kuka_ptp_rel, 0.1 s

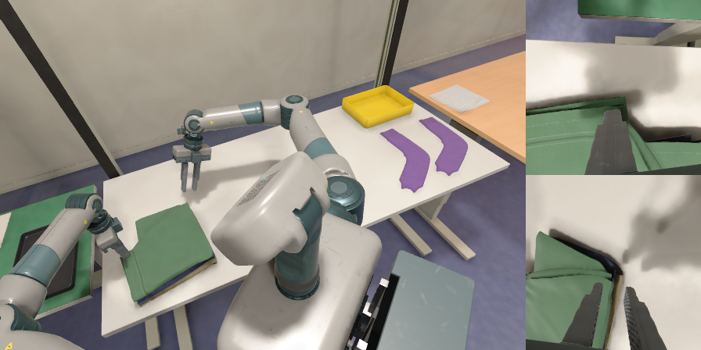R joints 85 53 -84 95 -76 73 -117, 649 -252 111, 6 42 -90, -39 -82 -41, 30. L joints 89 17 -95 79 -90 85 -53, 683 52 58, 0 0 -100, 91 -42 0, 0. Torso joints 641. Base. Camera -40 174 886, 43 -56 -71, -84 -53 -9

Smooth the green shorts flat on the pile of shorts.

R: PTP_REL {A1 0.21, A2 -0.01, A3 -0.22, A4 0.00, A5 0.12, A6 -0.06, A7 0.01}
L: PTP_REL {A1 0.92, A2 0.54, A3 -0.51, A4 1.24, A5 0.82, A6 -0.11, A7 0.63}
L: GRIP(0.3)
